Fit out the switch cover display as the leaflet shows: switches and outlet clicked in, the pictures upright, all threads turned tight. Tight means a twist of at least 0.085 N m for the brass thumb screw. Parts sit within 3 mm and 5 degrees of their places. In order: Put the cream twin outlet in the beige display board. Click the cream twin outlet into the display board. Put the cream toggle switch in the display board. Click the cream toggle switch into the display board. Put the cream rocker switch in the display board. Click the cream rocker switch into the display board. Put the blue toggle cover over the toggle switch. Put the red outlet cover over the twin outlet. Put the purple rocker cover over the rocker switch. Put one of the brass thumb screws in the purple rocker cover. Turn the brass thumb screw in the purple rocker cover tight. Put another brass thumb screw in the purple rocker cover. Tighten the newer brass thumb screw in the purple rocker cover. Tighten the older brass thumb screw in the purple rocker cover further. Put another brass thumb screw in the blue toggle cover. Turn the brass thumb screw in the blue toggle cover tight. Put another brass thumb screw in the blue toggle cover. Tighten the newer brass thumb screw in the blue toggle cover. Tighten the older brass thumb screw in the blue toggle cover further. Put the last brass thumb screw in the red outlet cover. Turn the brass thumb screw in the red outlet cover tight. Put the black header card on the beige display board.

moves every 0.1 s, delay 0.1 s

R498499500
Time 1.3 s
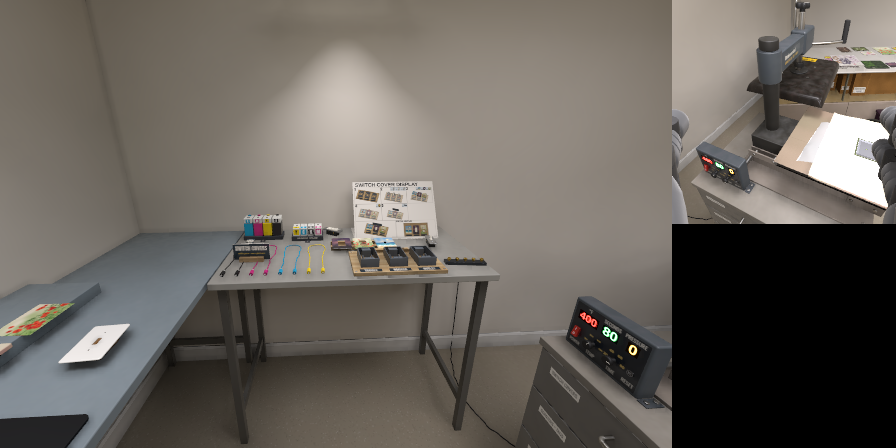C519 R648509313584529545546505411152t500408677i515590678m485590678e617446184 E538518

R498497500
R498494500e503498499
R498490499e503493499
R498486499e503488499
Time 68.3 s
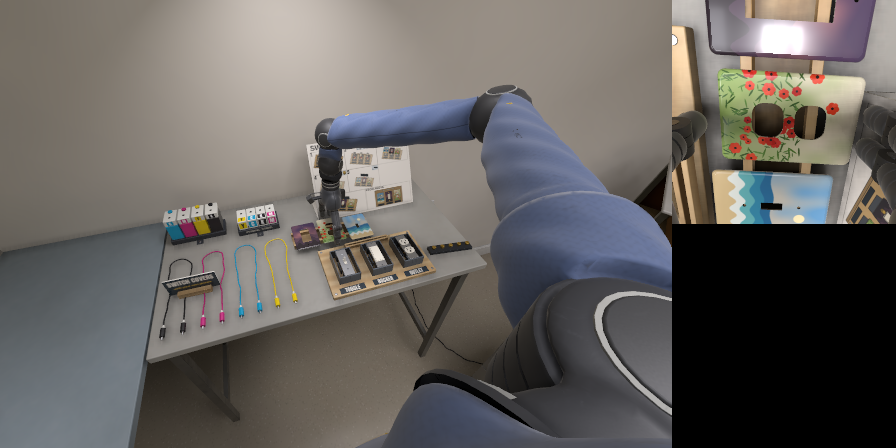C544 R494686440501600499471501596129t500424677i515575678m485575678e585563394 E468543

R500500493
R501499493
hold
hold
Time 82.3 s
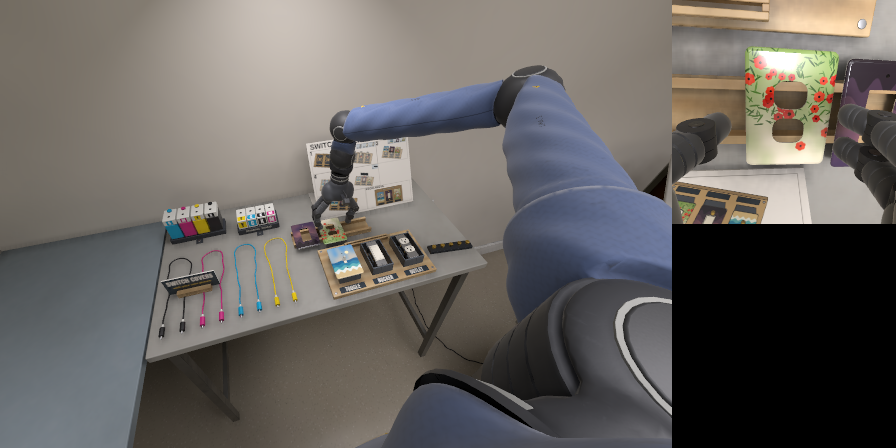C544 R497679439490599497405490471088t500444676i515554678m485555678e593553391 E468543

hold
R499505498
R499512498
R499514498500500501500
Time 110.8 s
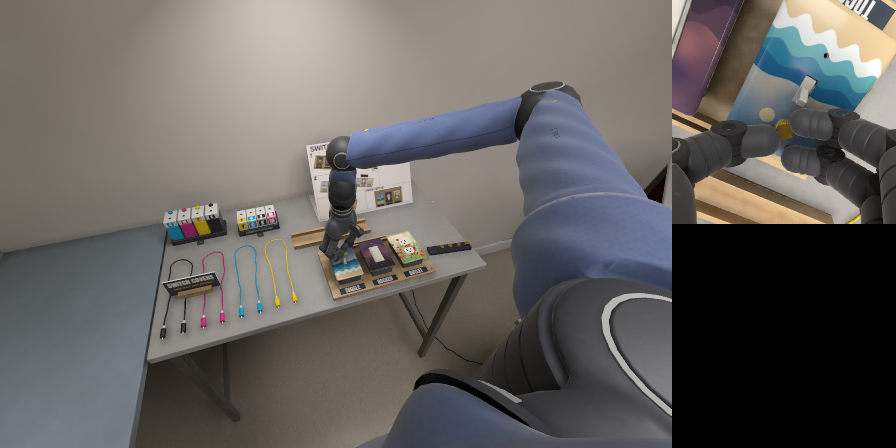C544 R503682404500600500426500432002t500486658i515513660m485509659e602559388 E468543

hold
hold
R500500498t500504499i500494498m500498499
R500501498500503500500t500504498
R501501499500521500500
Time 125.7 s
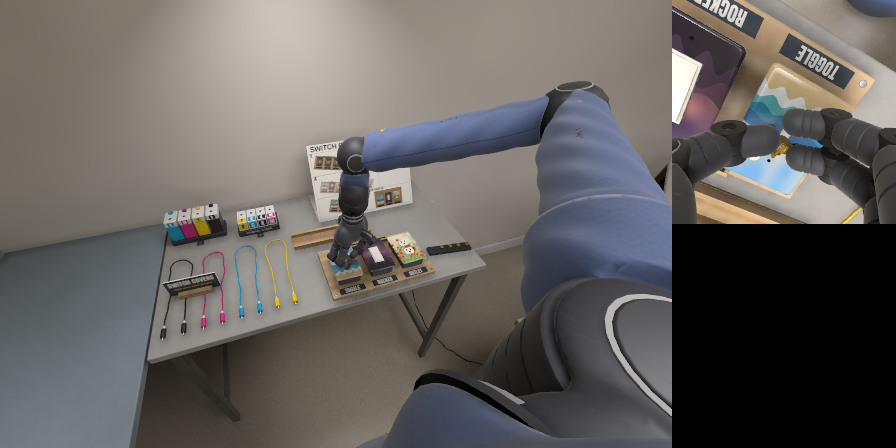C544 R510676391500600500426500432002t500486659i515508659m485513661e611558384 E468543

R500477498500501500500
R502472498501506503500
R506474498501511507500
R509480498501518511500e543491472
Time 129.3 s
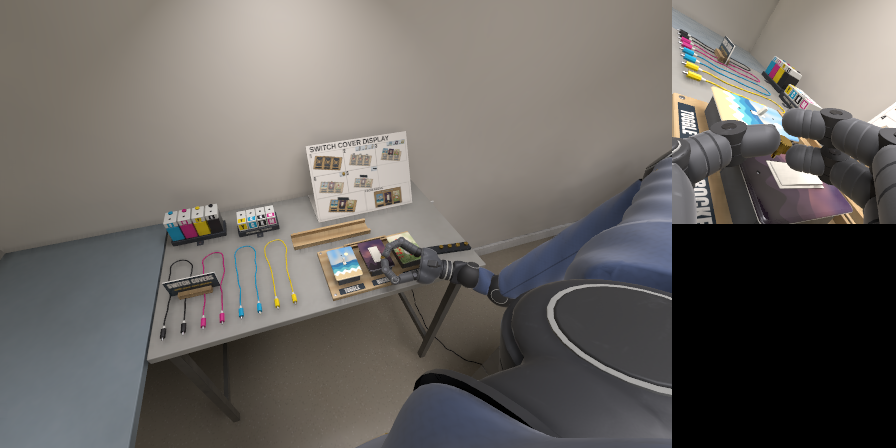C544 R534675392403498525522450584002t500486659i515508659m485512661e651572349 E468543

R498509498e491512508
R498507498500500501500e494511505
R499503498e496509503
hold
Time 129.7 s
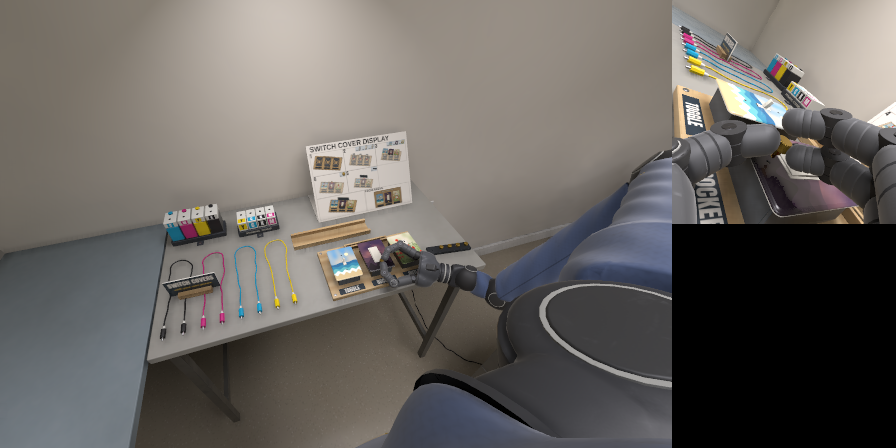C544 R534679392403498525522451584002t500486659i515508659m485512661e649575351 E468543

R500498499
hold
hold
R500500499
R500501499
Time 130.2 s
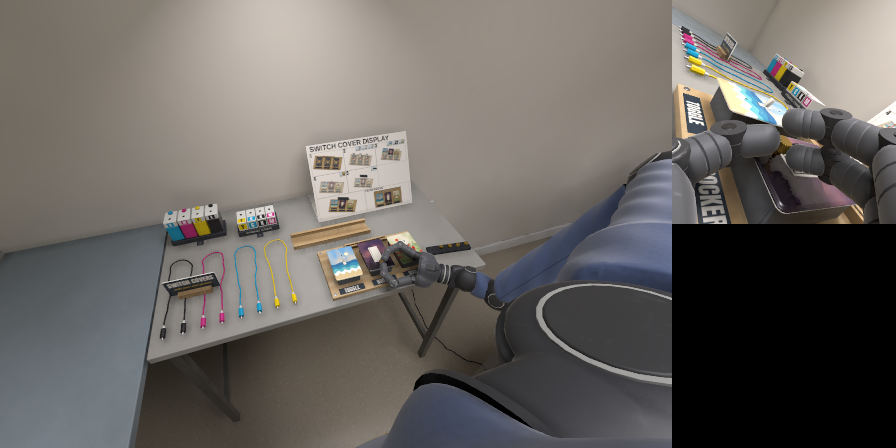C544 R534679392403498525523451584002t500486659i515508659m485512661e649576352 E468543

R500502498e500505499
R500502498e501507497
Re499504500
hold
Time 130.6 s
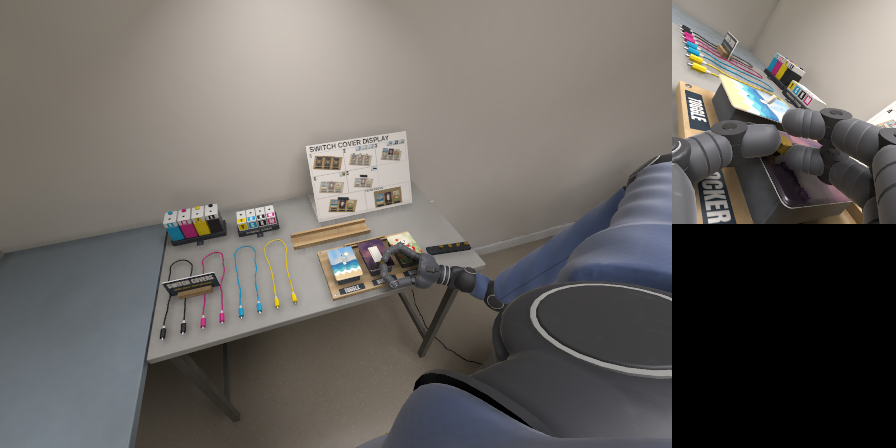C544 R534680392403498525523451584001t500486659i515508659m485512661e649577351 E468543

hold
hold
Rt500502499m500497499
Rt500501500m500499500
Rt500498500i500502500m500502500
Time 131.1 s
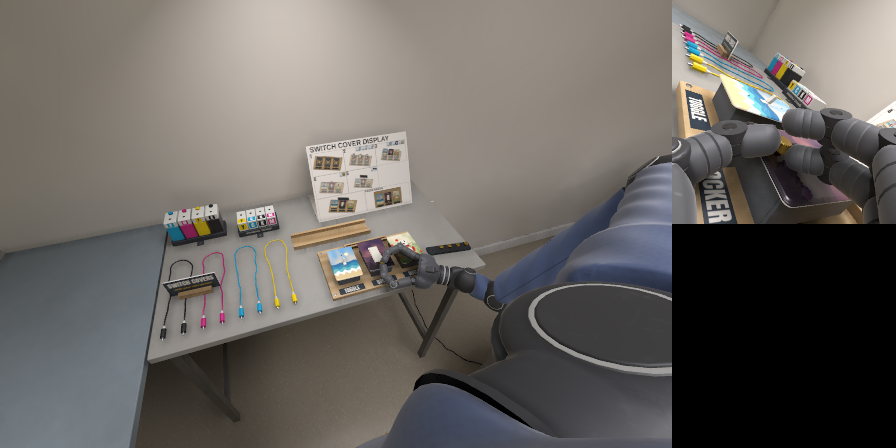C544 R534681392403498525523451584001t500486659i515508659m485512661e649577351 E468543

Rt500497500i500503500m500503500
Rt500495500i500505500m500504500
Rt500493500i500508501m500506500
Ri500508501m500506500
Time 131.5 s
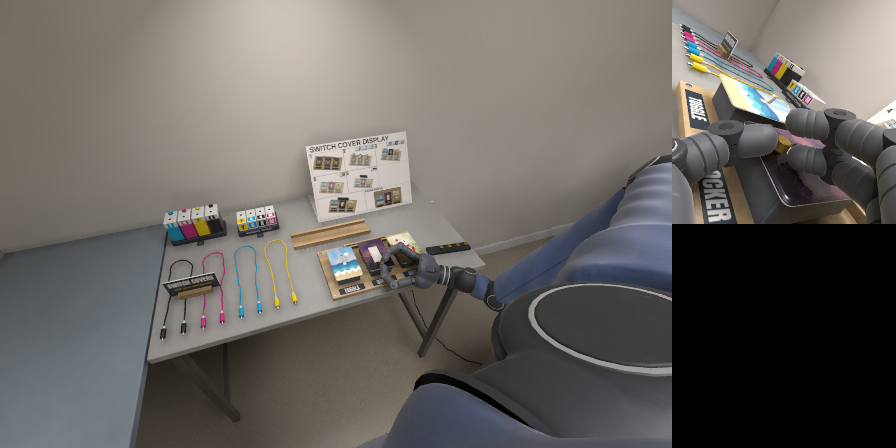C544 R534681392403498525523451584007t500483659i515511659m485515661e649577351 E468543

Rt500494500m500506499
Rm500502499
hold
Rm500499500
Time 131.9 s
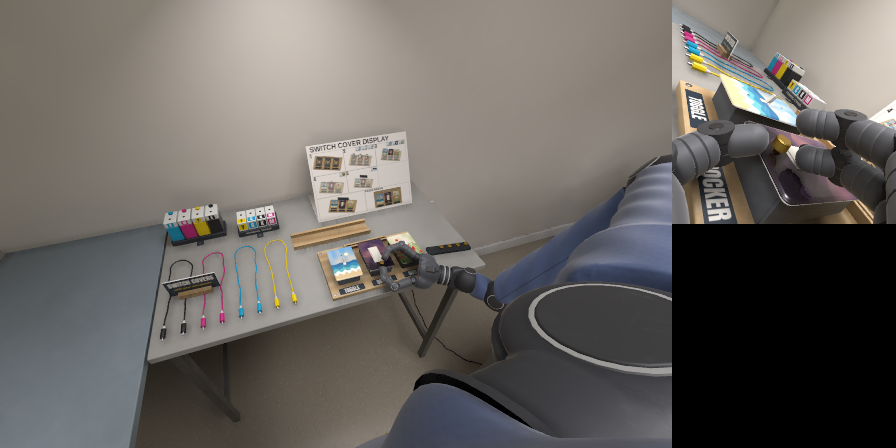C544 R534681392403498525523451584019t500477658i515518660m485520660e649577351 E468543

Rt500500501
Rm500499500
Rt500501500
Rt500502500
R501498499
R505497498t500502500
R509495497t500502500e506500493
R510494495t500502500
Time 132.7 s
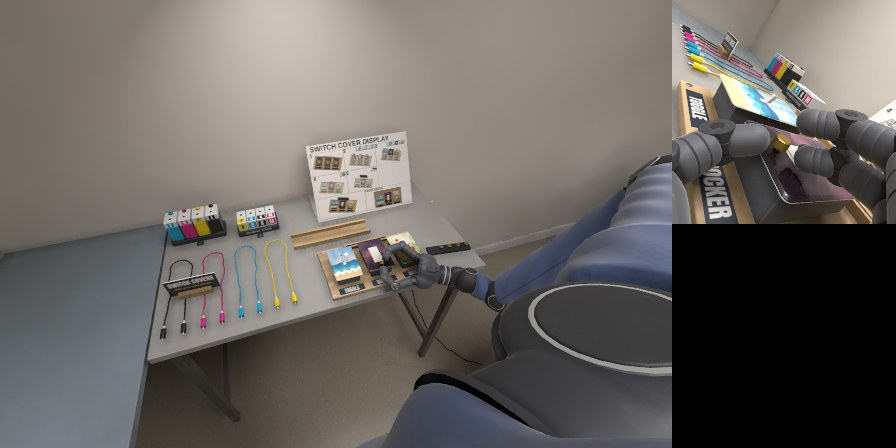C544 R535681392403498525523451584018t500478659i515518660m485519660e649577351 E468543

R509489495
R505480497
R502474499
R500470499
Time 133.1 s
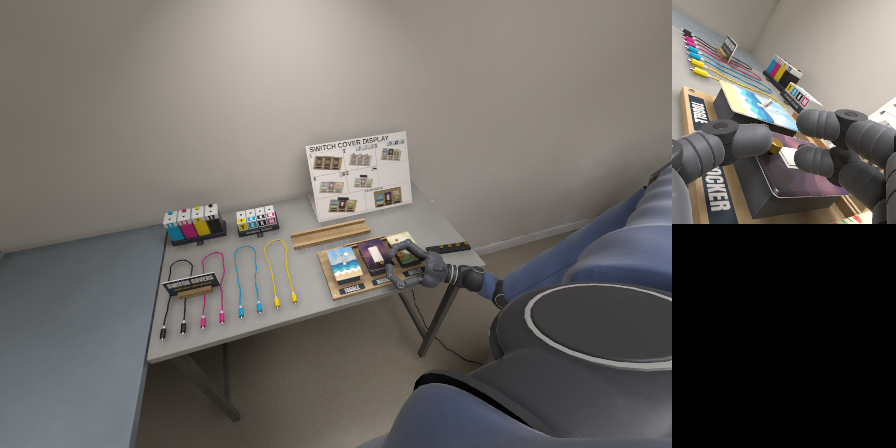C544 R539677390403498525523451584016t500480659i515518660m485519660e654573346 E468543

R500470499
R500471498
R500479498
R500490499
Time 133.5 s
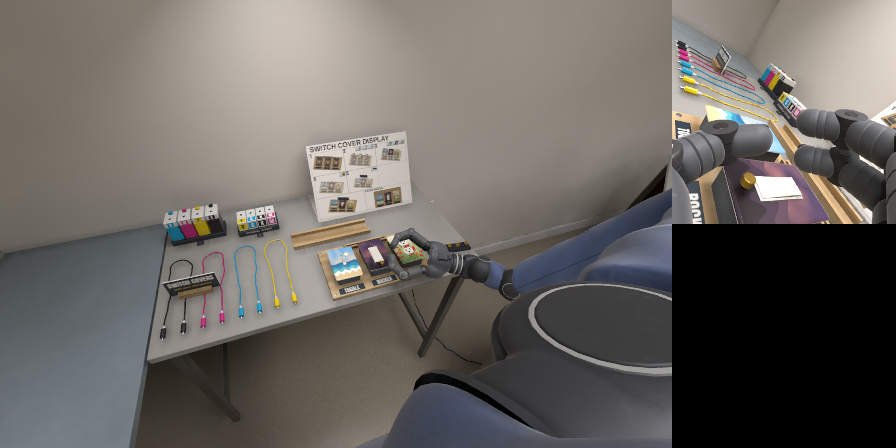C544 R539664391403498525523451584016t500480659i515518660m485519660e661565337 E468543

R500497499
hold
hold
R500497499509500495500
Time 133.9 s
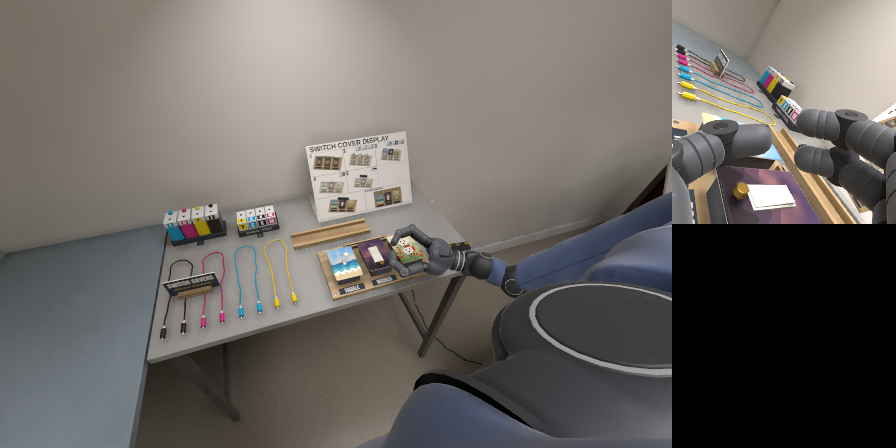C544 R539662391403498525523451584016t500480659i515518660m485519660e662563336 E468543

R499496499518500489500
R499495498526499484500
R499494498532498480500
R499493499535496479500
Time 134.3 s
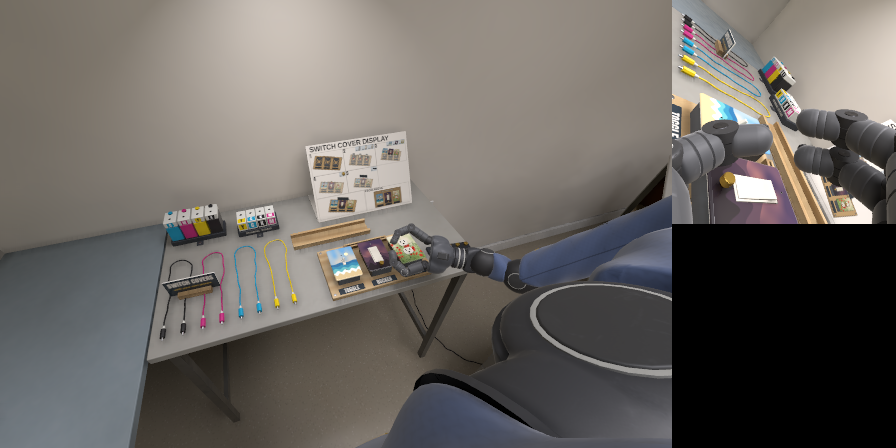C544 R539661391403505525514430570016t500480659i515518660m485519660e665559331 E468543

R499494499536494478500
R499494499536492478500
R499494499535490478500
R499494499535489478500
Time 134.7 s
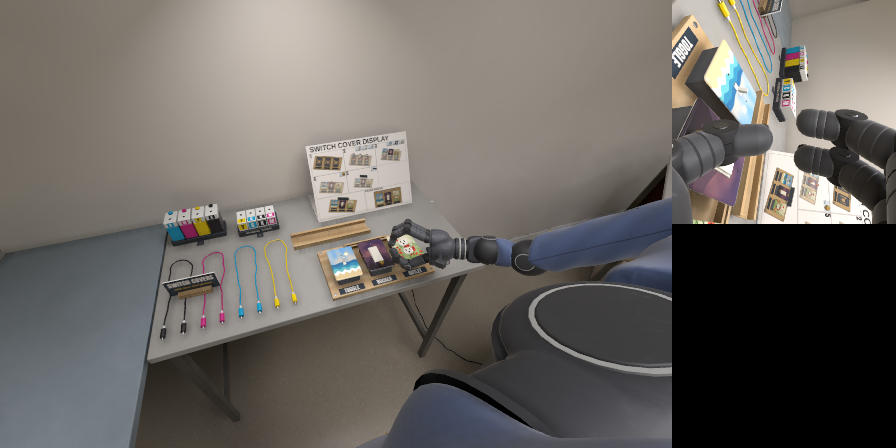C544 R538660391406522524483404523016t500480659i515518660m485519660e670551322 E468543

R499493499534487479500
R499493499533485479500
R498494499533484479500
R498494499533482479500
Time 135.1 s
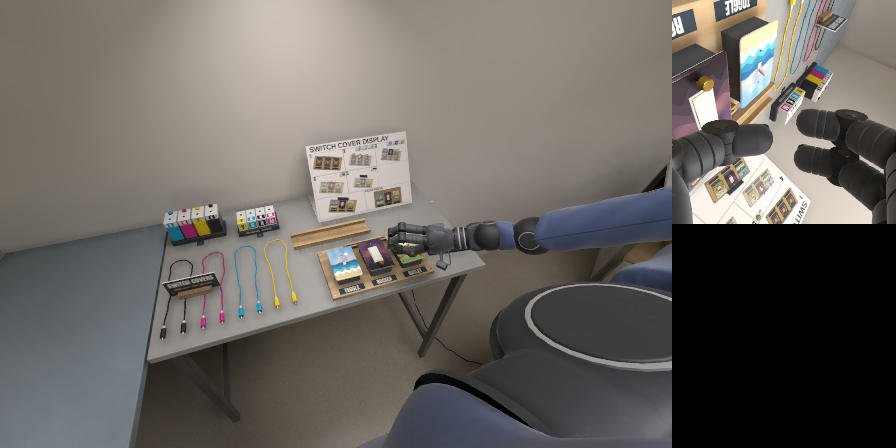C544 R538658391411539522455416469016t500480659i515518660m485519660e672544317 E468543

R498494499532481479500
R498494499530479480500
R498494499529478480500
R498495499528476480500
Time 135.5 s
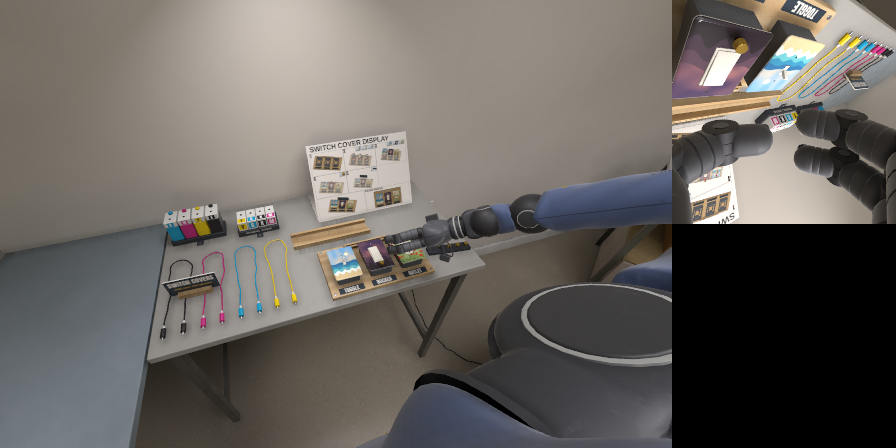C544 R538657391418553521450451428016t500480659i515518660m485519660e672540315 E468543

R498496499528475480500
R498497500527473481500e498503506
R498498499525472481500
R498500499523471481500
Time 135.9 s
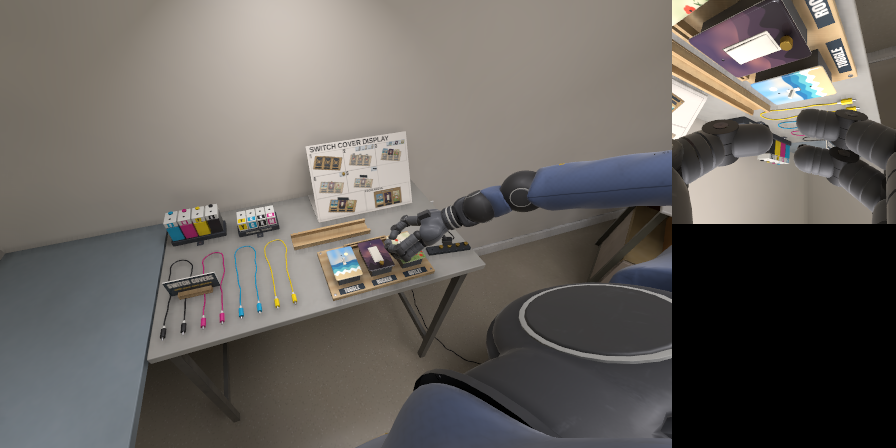C544 R538656391430569518480506402016t500480659i515518660m485519660e671539317 E468543

R497503498522470482500
R497504499521468482500
R498504499520467482500
R498504499519467483500
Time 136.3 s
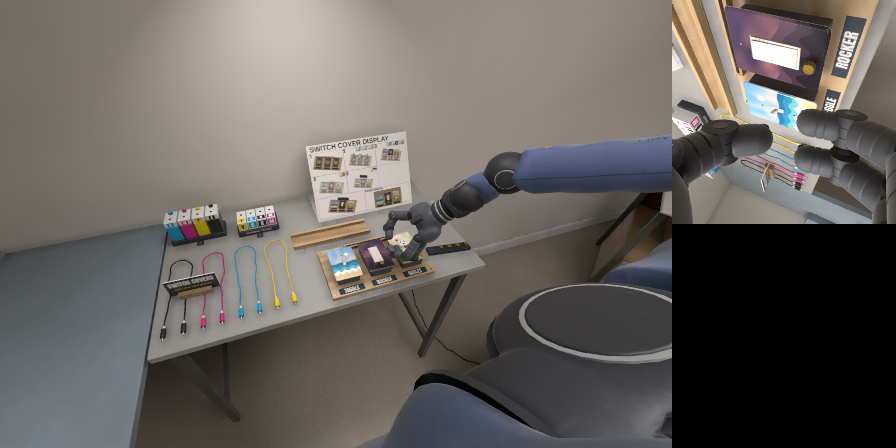C544 R538658391443581514530537412016t500480659i515518660m485519660e669542323 E468543

R497504499517466483500
R497504499515465483500
R497504499514464484500
R497504499513463485500
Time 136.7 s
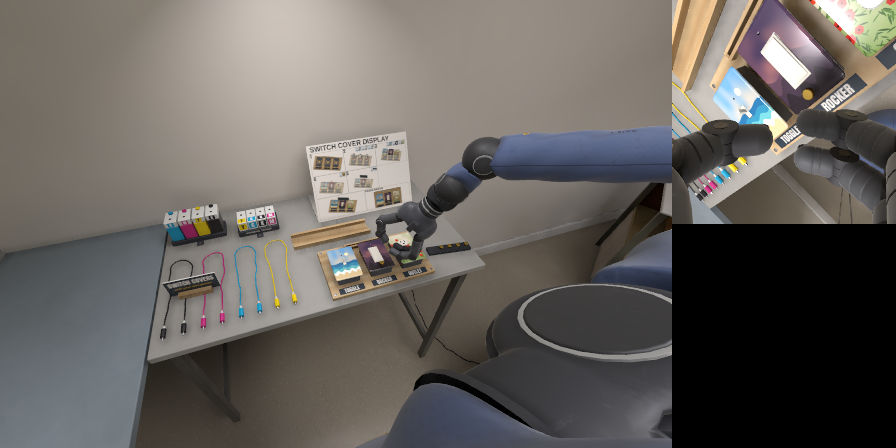C544 R538661391457590511577542451016t500480659i515518660m485519660e664549333 E468543

R497504499511463485500
R497504499509462485500
R497505499508462485500
R497505499506461485500
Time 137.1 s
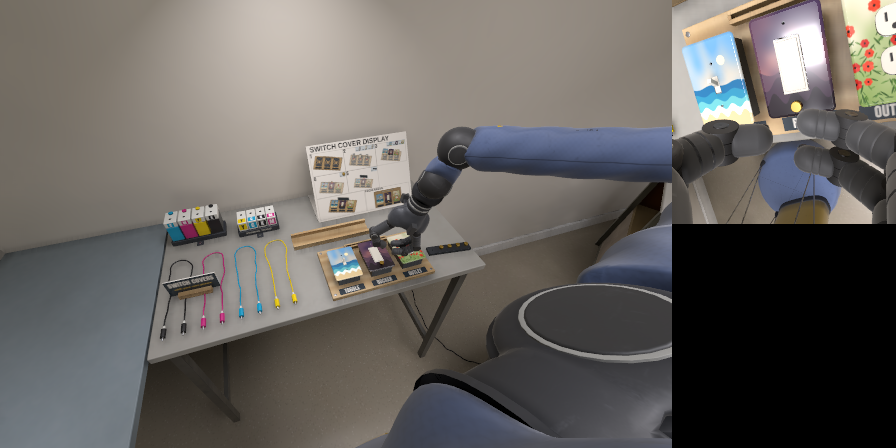C544 R537663391473596507596527508016t500480659i515518660m485519660e657559343 E468543

R496504499504463486500e474522530
R497502499502473490500e481514521
R498501498501484494500
R499501497500489496500
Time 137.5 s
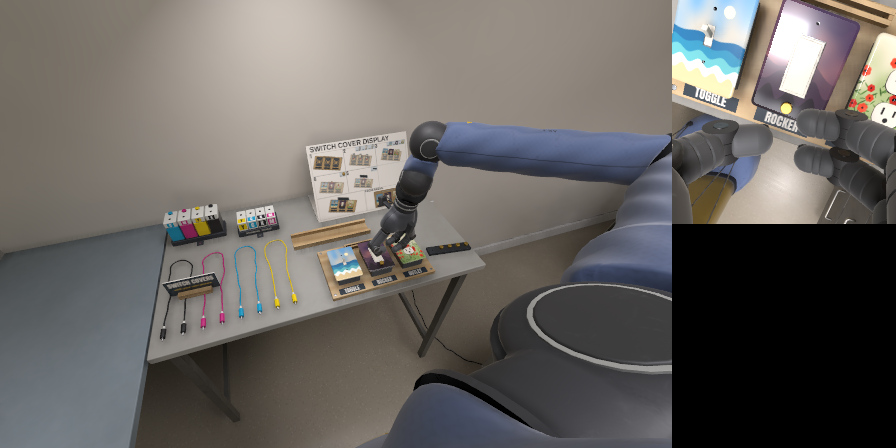C544 R537665391488599503582508557016t500480659i515518660m485519660e648568354 E468543

R499500498500490496500
R498500499500490496500
R498501499501490497500e492501507
R499501499501490497500e493494507
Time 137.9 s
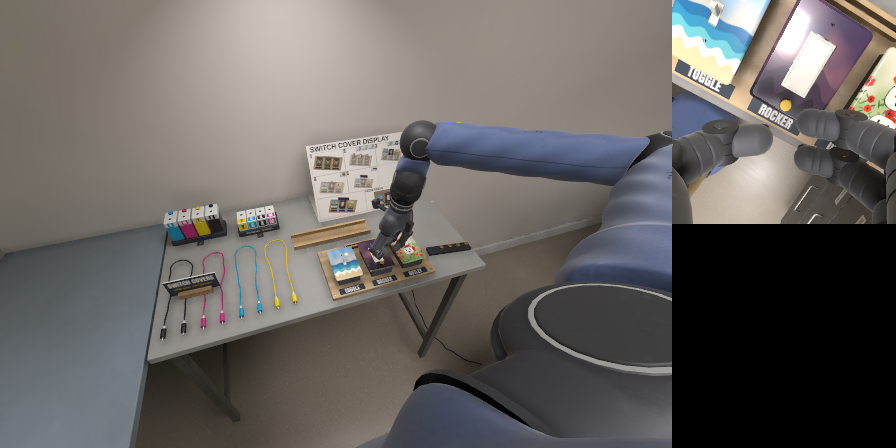C544 R537666391493600501572504569016t500480659i515518660m485519660e644571358 E468543

R499508499500487496500e492495509
R499518499499484495500t500498500i500502500m500502500e487502512
R499525498499488496500e489502510
R499526498500495498500e493500506
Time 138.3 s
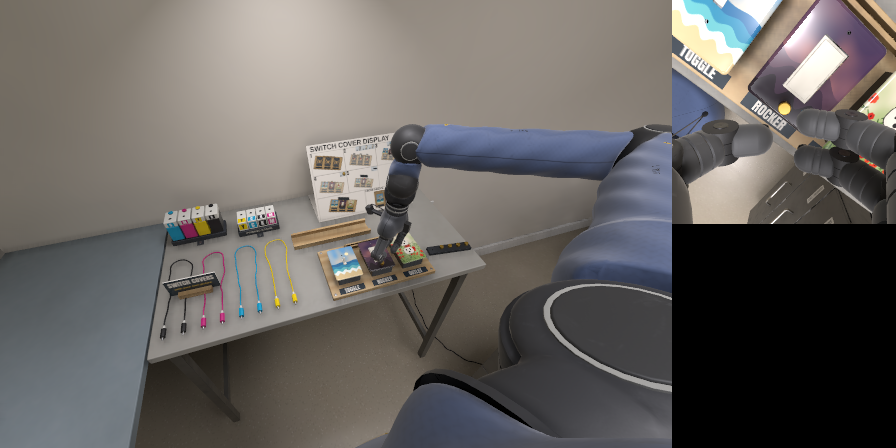C544 R537670391498600500557501582016t500480659i515519660m485519660e639570363 E468543

R500517499
hold
hold
R499498498
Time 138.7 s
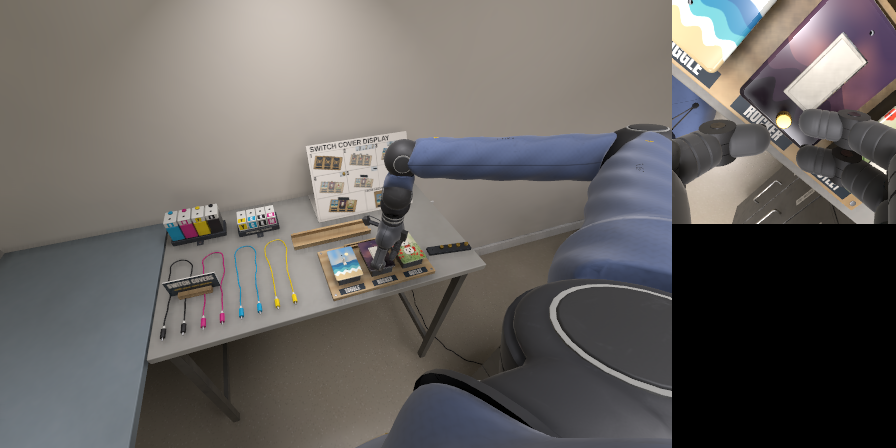C544 R537678391500600500553500585020t500478659i515520660m485521660e637570364 E468543

hold
hold
R501505498
R502511498500499500500
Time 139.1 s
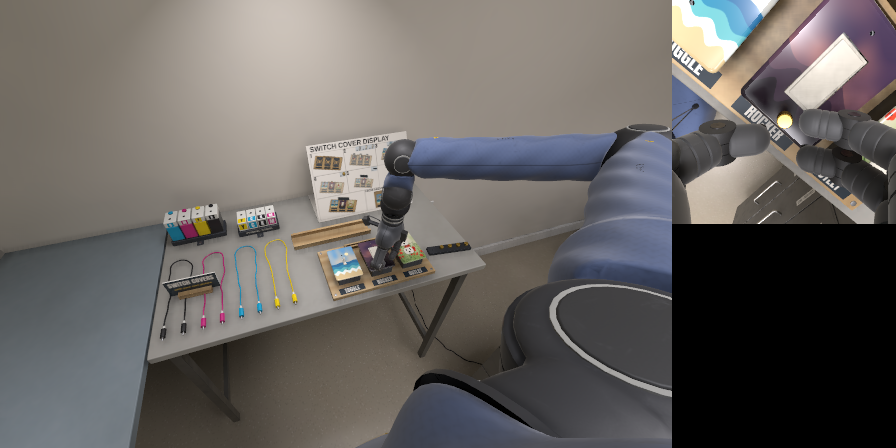C544 R537678391500600500553500585020t500478659i515520660m485521660e637570364 E468543

R501512498
R500509498
hold
R500500498
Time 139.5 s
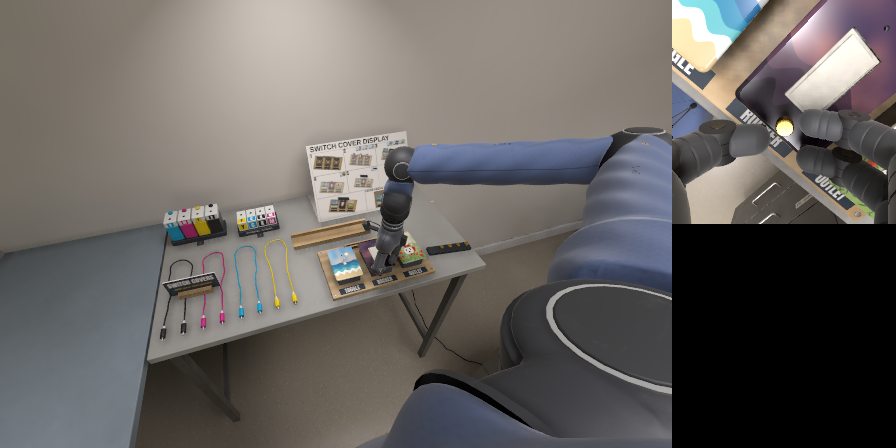C544 R537683391500600500552500585020t500478659i515520660m485521660e637571364 E468543

hold
Rt500506500i500496501m500495500
hold
hold
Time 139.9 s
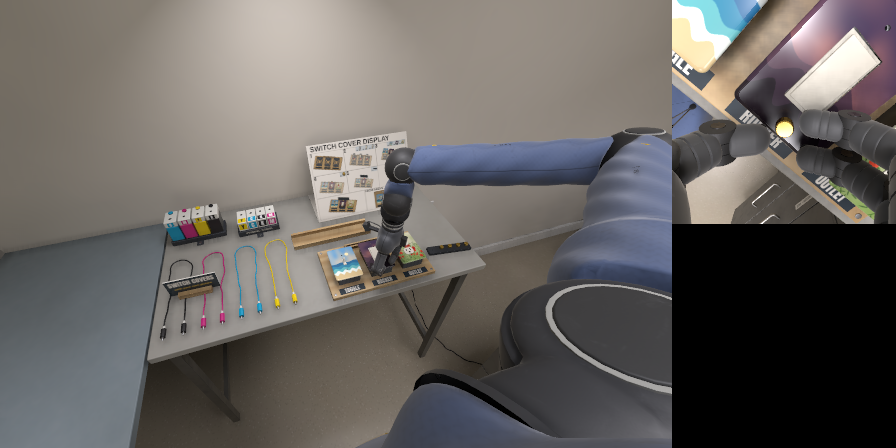C544 R537683391500600500553500585018t500479659i515520659m485520660e637571364 E468543

Rt500504500i500496501m500495500
Ri500496501m500495500
Rt500503500i500496501m500495500
Rt500498499i500501500m500495500
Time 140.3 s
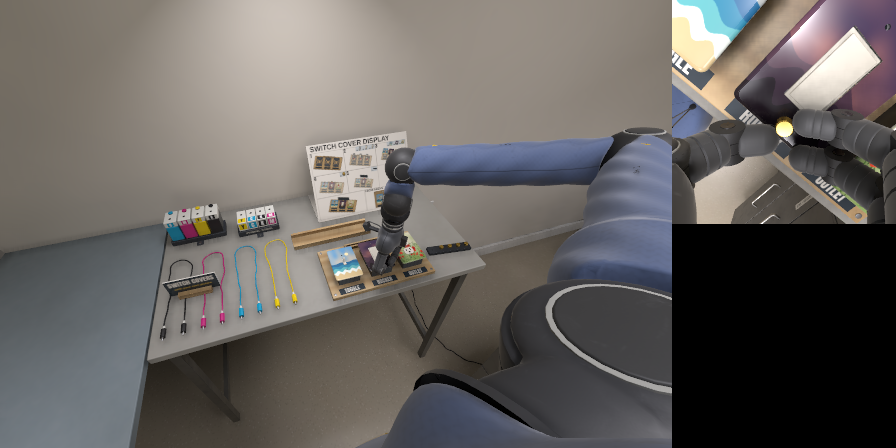C544 R538683391500600500553500585007t500485659i515515660m485514660e637571364 E468543

Ri500501500m500495500
Rt500500499i500499500m500498500
Rt500503499i500498500m500500499
Rt500505499i500496500m500500499
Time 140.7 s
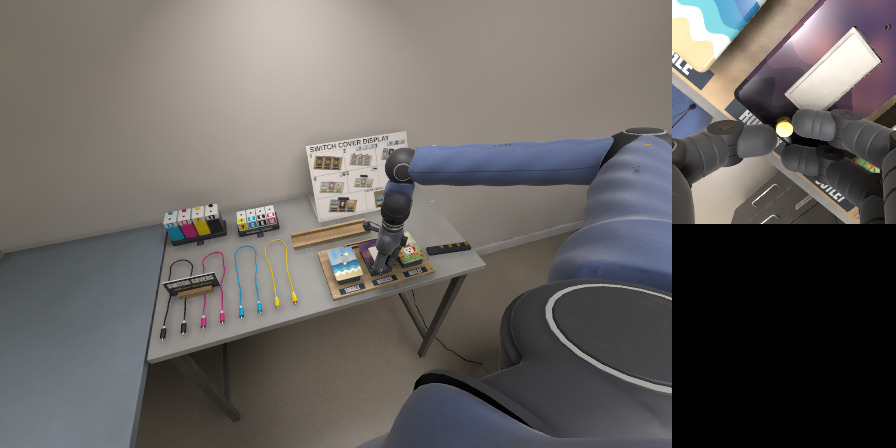C544 R538683391500600500553500585005t500484658i515515659m485509660e637571364 E468543

hold
Ri500496499
hold
Rm500499500
Rt500503498
hold
R499500500t500504498i500495499m500498499
R498500501t500505498i500495498
R498500501500506500500
R498501500500518500500
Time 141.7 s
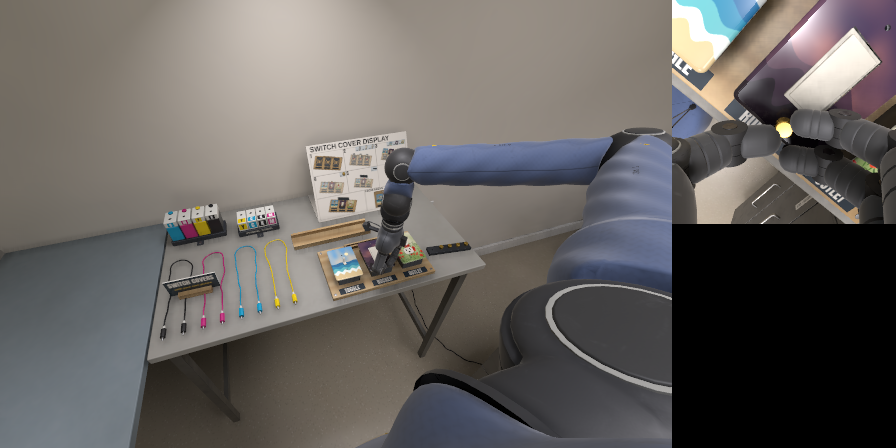C544 R537684391500600500553500585001t500486658i515514659m485507658e637572365 E468543

R497500499499530500500
R497500499499540500500
R496500499499545500500
R496499500500547500500e497500502
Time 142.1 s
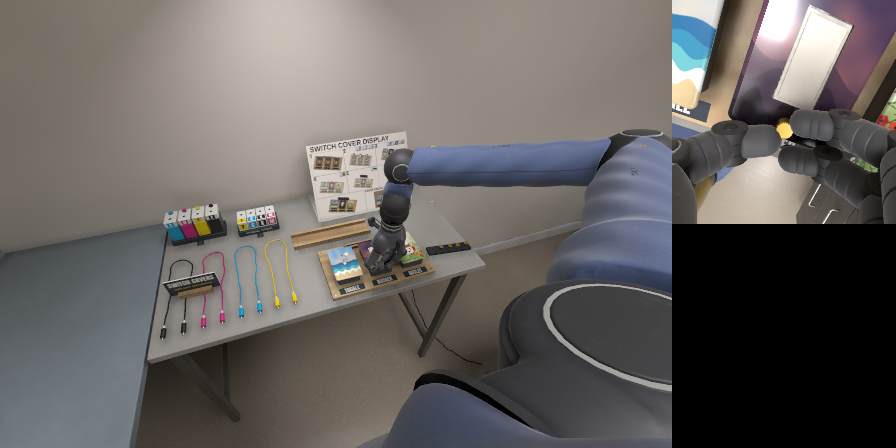C544 R537684391500600500582500558001t500486658i515513659m485507658e637572365 E468543

R496499500500548500500e497500502
R496499501499548500500e497501502
R496500501499547500500e497502502
R496500502500547500500
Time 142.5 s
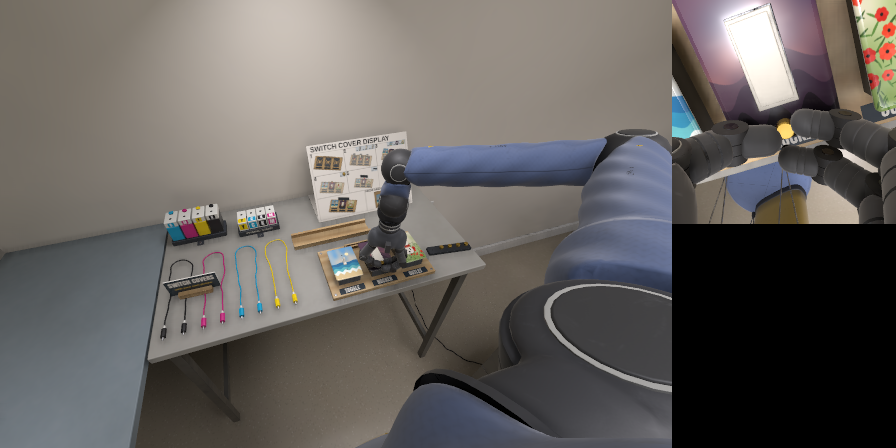C544 R535684391500600500598500483001t500487658i515514659m485507658e636573366 E468543

R497499502500548500500
R497499503499548500500
R498500503499548500500
R498500503500548500500
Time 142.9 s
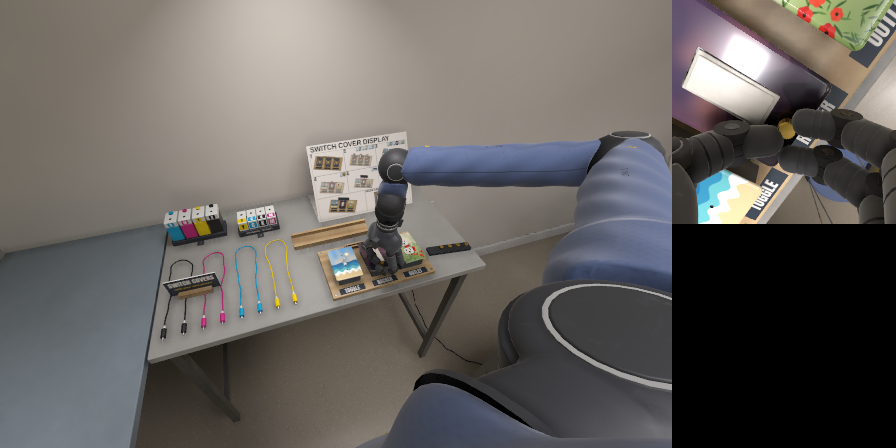C544 R534684391500600500564500423000t500488658i515515659m485507658e634574367 E468543

R499499503500549500500e500500500
R500499503500550500500
R500500503500550500500
R501500503500549501500
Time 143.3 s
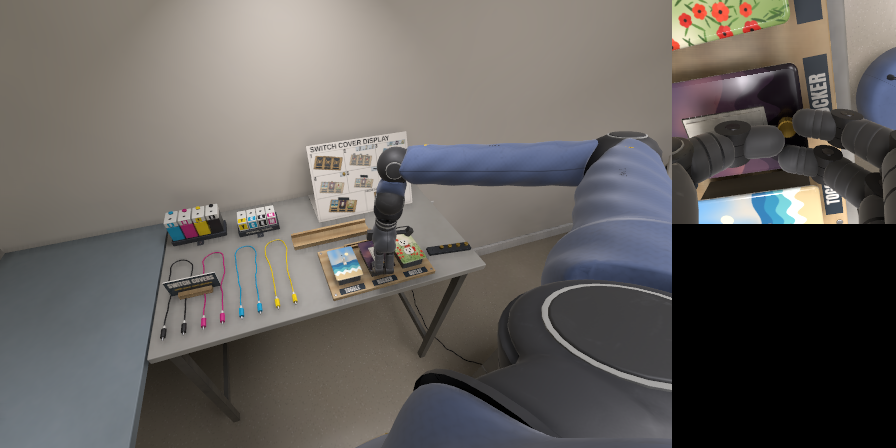C544 R533684393500600500496500400000t500489657i515515660m485507658e634575367 E468543

R501500502500549501500t500501500i500493498
R502500502499550500500e502498499
R502500502499550500500
R502500501500549500500
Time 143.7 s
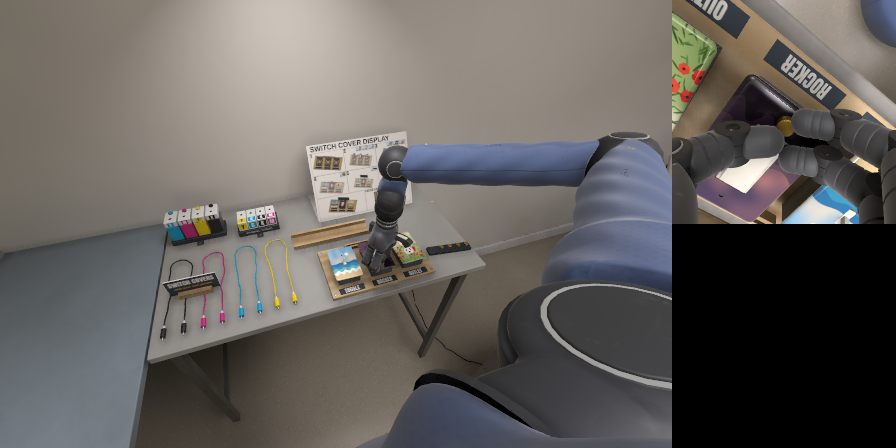C544 R534684394500600500430500428000t500488657i515515660m485507658e634575367 E468543

R503500500500549500500
R504500500499550500500
R503500499499550500500
R503500499500549500500e502498498
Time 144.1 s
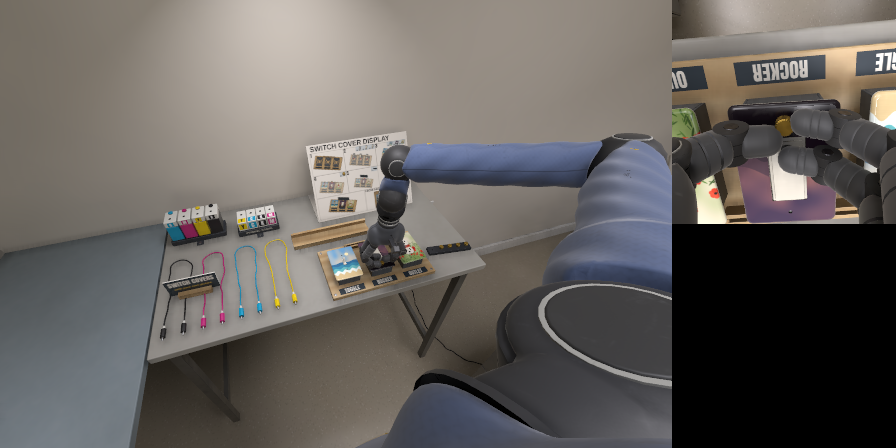C544 R535684395500600500400500493000t500487658i515514660m485506658e635575366 E468543

R503500498500549500500t500504498i500494497
R502500497499550500500
R502500497499550500500
R501500496500549500500
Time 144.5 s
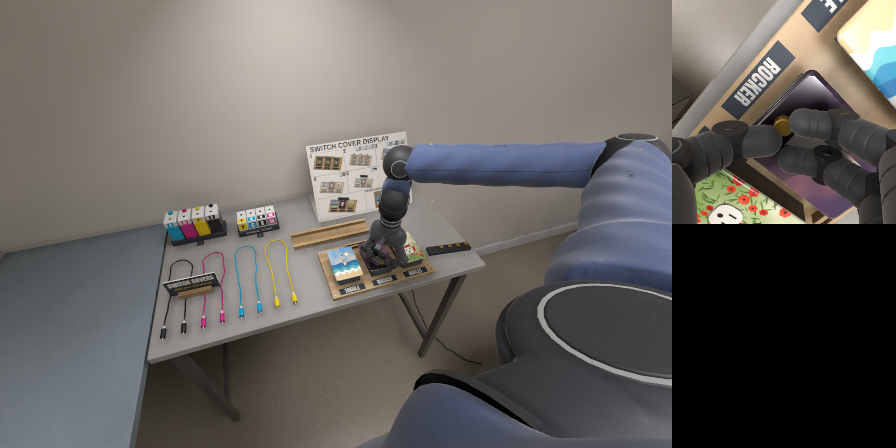C544 R537684395500600500421500562000t500487658i515513659m485506658e636575365 E468543

R500499496500548500500
R500499496500545500500
R499500497500538500500e502497499
R498500498500528500500
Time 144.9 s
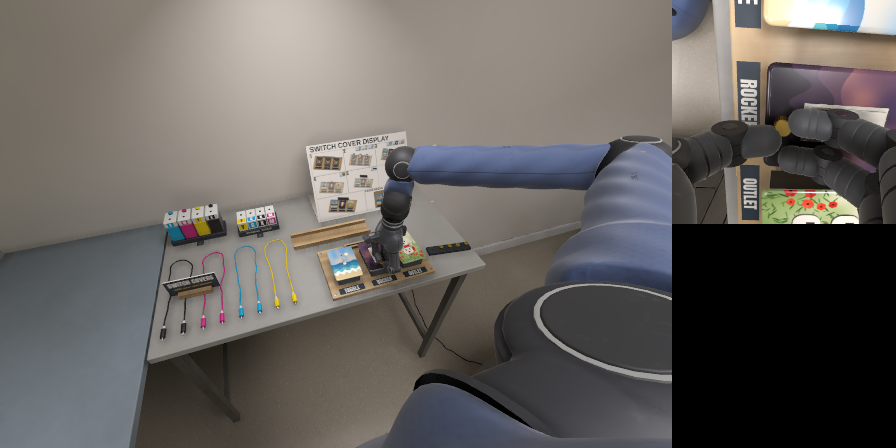C544 R538684393500600500477500597000t500486658i515512659m485507658e637575364 E468543

R498499499500515500500
hold
hold
R498498498500502499500i500497499m500499500
